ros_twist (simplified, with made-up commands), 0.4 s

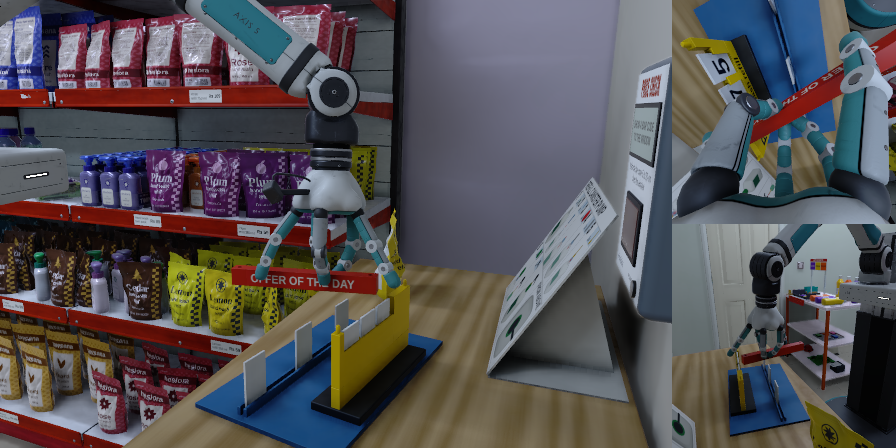R 685 80 148, -1 -12 -99, 3 99 -12, 17, tips 0 -17 146, 90 -29 145, 9 14 146, -9 13 146, -100 -33 140. Base. Camera 844 -617 380, -20 96 -22, 98 21 0

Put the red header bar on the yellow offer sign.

twist: {linear: {x: 0.061, y: -0.066, z: 0.034}, angular: {x: 0.03, y: 0.00, z: -1.77}}
gripper: {position: 0.002}
thumb: {thumb_x: 0.000, thumb_y: 0.000, thumb_z: 0.000}
index: {index_x: 0.000, index_y: 0.000, index_z: 0.000}
middle: {middle_x: 0.000, middle_y: 0.000, middle_z: 0.000}
ring: {ring_x: 0.000, ring_y: 0.000, ring_z: 0.000}
little: {little_x: 0.000, little_y: 0.000, little_z: 0.000}
cmd_vel: {linear: {x: 0.000, y: 0.000}, angular: {z: 0.000}}
